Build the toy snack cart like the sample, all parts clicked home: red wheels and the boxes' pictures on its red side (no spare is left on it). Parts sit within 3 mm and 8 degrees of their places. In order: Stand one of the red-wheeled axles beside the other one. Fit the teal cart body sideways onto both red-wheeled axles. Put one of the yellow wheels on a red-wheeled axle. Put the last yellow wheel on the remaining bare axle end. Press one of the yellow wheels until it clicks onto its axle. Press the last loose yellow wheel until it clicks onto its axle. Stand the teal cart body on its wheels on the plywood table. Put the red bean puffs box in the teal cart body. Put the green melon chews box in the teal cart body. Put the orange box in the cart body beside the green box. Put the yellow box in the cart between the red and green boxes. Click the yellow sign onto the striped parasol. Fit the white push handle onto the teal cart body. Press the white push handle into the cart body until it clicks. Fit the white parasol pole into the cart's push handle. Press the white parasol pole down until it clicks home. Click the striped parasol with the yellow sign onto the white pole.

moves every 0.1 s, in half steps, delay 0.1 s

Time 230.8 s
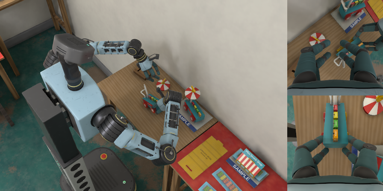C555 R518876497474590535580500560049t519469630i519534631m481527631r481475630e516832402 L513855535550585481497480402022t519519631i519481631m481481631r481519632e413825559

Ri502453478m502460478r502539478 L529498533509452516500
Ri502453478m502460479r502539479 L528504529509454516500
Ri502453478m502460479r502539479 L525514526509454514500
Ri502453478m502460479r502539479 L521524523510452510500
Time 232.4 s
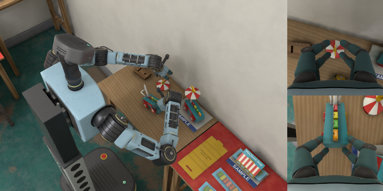C555 R518876496474590535580500560049t519469630i519534631m481527631r481475630e516832402 L526869550528588537580500440022t519519631i519481631m481481631r481519632e435824544

Ri502453478m502460478r502539478
Ri502453478m502460479r502539479
Ri502453478m502460479r502539479
Ri502453478m502460478r502539478
Ri502453478m502460478r502539478
Ri502453478m502460478r502539478
Ri502453478m502460479r502539479
Ri502453478m503460479r502539479
Ri502453478m503460478r502539478
Ri503453478m503460478r503539478
Ri503453478m503460478r503539478
Ri503453478m503460479r503539479
Ri503453478m503460479r503539479 L496498501
Ri503453478m503460478r503539478
Ri503453478m503460478r503539478
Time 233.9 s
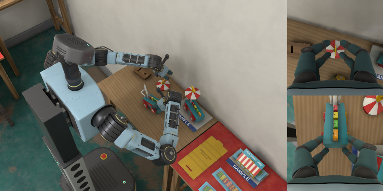C555 R518876496474590535580500560049t519469630i519534631m481527631r481475630e516832402 L526869550528588537580500440022t519519631i519481631m481481631r481519632e435824544

Ri503453478m503460478r503539478
Ri503453478m503460478r503539478
Ri503453478m503460479r503539479
Ri503453478m503460478r503539478 L498500500
Ri503453478m503460478r503539478 L500514502
Ri503453478m503460478r503539478 L503532503
Ri503453478m503460478r503539478 L503544505
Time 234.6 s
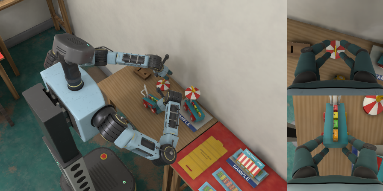C555 R518876497474590535580500560049t519469630i519534631m481527631r481475630e516832402 L526871551528588537580500440022t519519631i519481631m481481631r481519632e435824544

Ri503453478m503460478r503539478 L503546505
Ri503453478m503460478r503539478 L502544502
Ri503453478m503460478r503539478 L501540504e504504491
Ri503453478m503460478r503539478 L500530502
